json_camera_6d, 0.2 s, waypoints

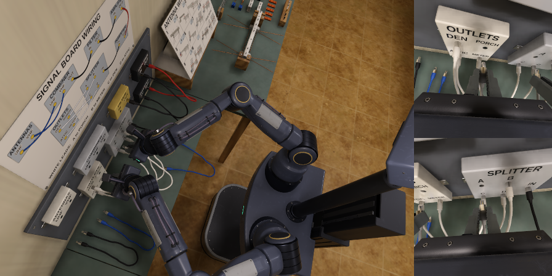R -290 39 1029, -68 11 72, 32 -85 43, 13. L -330 146 975, -64 -1 77, 33 -91 26, 13. Base. Camera 1985, 15 -40 -91
{"right": {"position": [-0.290, 0.039, 1.029], "rotation": [-0.657, -0.521, -0.544, 0.318, -0.847, 0.427], "gripper": 0.013}, "left": {"position": [-0.330, 0.146, 0.975], "rotation": [-0.692, -0.421, -0.587, 0.330, -0.907, 0.262], "gripper": 0.013}, "base": [0.000, 0.000, 0.000]}

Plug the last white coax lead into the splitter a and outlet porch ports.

{"right": {"position": [-0.301, 0.036, 1.030], "rotation": [-0.652, -0.520, -0.552, 0.313, -0.848, 0.428], "gripper": 0.000}, "left": {"position": [-0.341, 0.144, 0.977], "rotation": [-0.685, -0.422, -0.594, 0.333, -0.906, 0.261], "gripper": 0.000}, "base": [0.000, 0.000, 0.000]}
